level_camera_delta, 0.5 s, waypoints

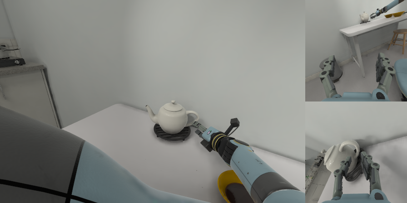R 193 368 562, -23 21 95, 65 76 -2, 29. L -783 458 297, 84 10 54, 50 25 -83, 104. Camera 441, 0 40 91, 100 0 0

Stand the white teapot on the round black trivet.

R501481468504488506535 L500500500
